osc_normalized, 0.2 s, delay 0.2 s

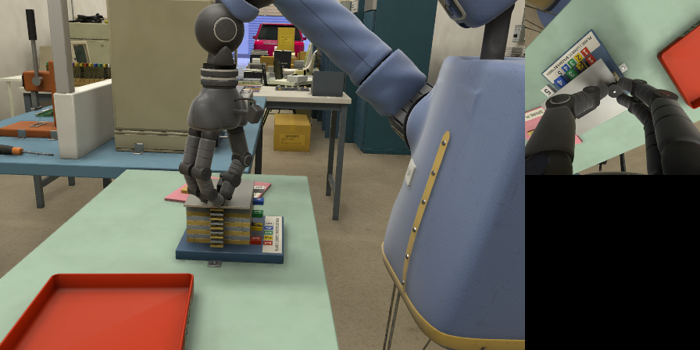R 523 77 122, 0 0 -100, 65 76 0, 14, tips 0 -18 176, 15 18 177, -15 18 178. Base. Camera 455 829 379, -1 -96 -29, -100 0 3

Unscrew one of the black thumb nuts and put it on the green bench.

[0.004, -0.002, 0.000, -0.012, 0.002, 0.570, 1.00, 0.000, 0.000, 0.000, 0.000, 0.000, 0.000, 0.000, 0.000, 0.000, 0.000, 0.000, 0.000]
